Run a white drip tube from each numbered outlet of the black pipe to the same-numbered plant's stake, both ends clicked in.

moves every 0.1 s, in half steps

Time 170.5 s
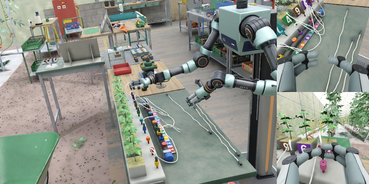C523 R464680691409506460460498591002t500489629i512505632m488510631e594654719 L555677599449573545579519558020t500519630i512482631m488482630e661645552

hold
hold
R500502500500498502500
R498508500
R499510502
R500510502
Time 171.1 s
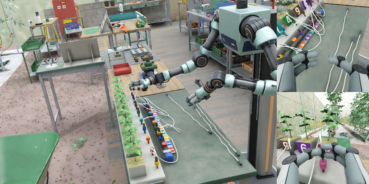C523 R464682691409505459459498591002t500489629i512505632m488510631e593653719 L555677599449573545579519558020t500519630i512482631m488482630e661645552

R504510501
R504512501
R505516503501500498500
R505522503t500518487i500484488m500484490
R503520503t500520485i500482487m500482489
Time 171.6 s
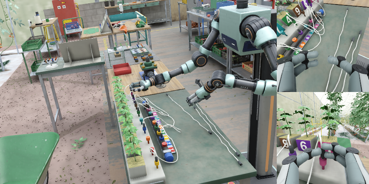C523 R464684691409505459459497591002t500489629i512505632m488510631e591652719 L556677599449573545579519558020t500519630i512482631m488482630e661645552

R503518503501500498500t500522483i500480485m500481487
Rt500523482m500480486
hold
R505518505
R506524507
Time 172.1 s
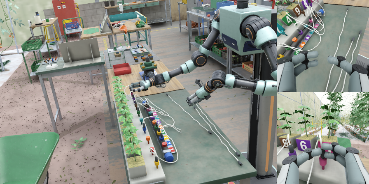C523 R464684691409506459458497591001t500489629i512505632m488510631e591652719 L556677599449573545579519558020t500519630i512482631m488482630e661645552

R508534506503500495500
R508540508
R510546508502502493500
R510540508
R508538508
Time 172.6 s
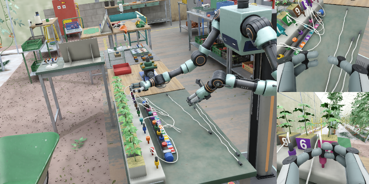C523 R464685691409506459458496591001t500489629i512505631m488510631e589651719 L556677599449573545579520558020t500519630i512482631m488482630e661645552

R505526505499500496500
R503512503498500499500
R502502501498500500500
R500494500498502500500
R500492500
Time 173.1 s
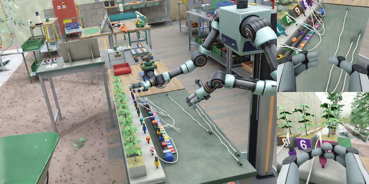C523 R464685691409506459459498591001t500489629i512505631m488510631e591652719 L555677599449573545579519558020t500519630i512482631m488482630e661645552

hold
hold
hold
R500494500t500520484i500482487m500482488
R500496500t500510492i500494493m500492494
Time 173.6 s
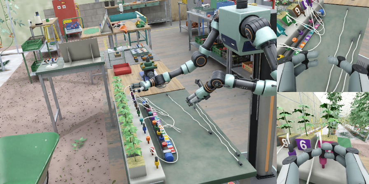C523 R464685691409506459459498591001t500489629i512505631m488510631e591652719 L555677599449573545579519558020t500519630i512482631m488482630e661645552

Rt500497499i500508498m500504498
Rt500492501i500513499m500508500
Rt500491501i500513499m500508500
R505496503t500492502m500507501
R516490506t500497500i500503500m500503500 L502498501495500497500
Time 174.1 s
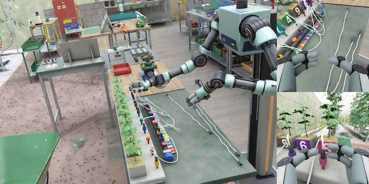C523 R464685691409505459459498591022t500480630i512519630m488518630e591652719 L555677599450574545580519557020t500519630i512482631m488482630e661645552

R528478512t500501500i500500501 L504498499492500494500
R546470520t500501500m500499500 L505500497489500488500
R557468523500498502500t500501500 L508504492486500485500
R550476519506494499500i500499500 L508502492486502487500
R536484512513488495500 L508502492489502490500
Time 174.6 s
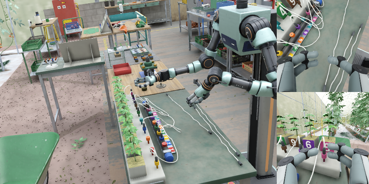C523 R475678695410508457456495590020t500481630i512518631m488518630e605659724 L557678597458583537582517555020t500519630i512482631m488482630e657650557

R530488511520484491500 L506504492492500492500
R536492512526480489500 L508506490492500492500
R547492517535476485500 L513508485489500488500
R561494520545470481500 L518512479486502487500
R567496523551466479500 L520514474484502485500
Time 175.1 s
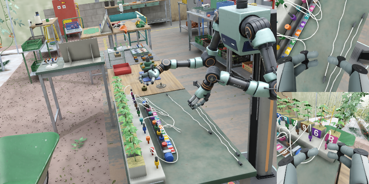C523 R487677698424535445436477573020t500481630i512518631m488518630e611660734 L560681593467590529584514553020t500519630i512482631m488482630e654652559

R569504522550464477500 L522518472484500483500
R571510520550464477500 L521520468484500483500
R573514519552462477500 L523522468484502483500
R570518516552462477500 L525524467484502483500
R567522514552462477500 L525526467484500483500
